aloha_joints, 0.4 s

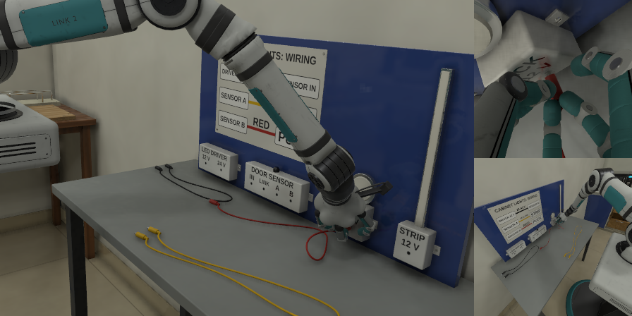R joints 39 66 73 -110 -40 -95, 714 -331 865, 64 26 -72, -76 9 -64, 9, tips 0 -9 144, 37 -11 147, 8 12 146, -9 10 145, -27 -9 146. Torso joints 752. Base. Camera -113 -912 1301, 62 73 -29, 77 -64 5
[0.677, 1.149, 1.278, -1.922, -0.701, -1.659, 0.06, 0.000, -0.009, 0.144, 0.037, -0.011, 0.147, 0.008, 0.012, 0.146, -0.009, 0.010, 0.145, -0.027, -0.009, 0.146, 0.752, 0.000, 0.000, 0.000]

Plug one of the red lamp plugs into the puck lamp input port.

[0.679, 1.153, 1.284, -1.846, -0.699, -1.722, 0.00, 0.000, -0.008, 0.144, 0.037, -0.011, 0.147, 0.005, 0.007, 0.143, -0.004, 0.006, 0.142, -0.027, -0.008, 0.146, 0.752, 0.000, 0.000, 0.000]
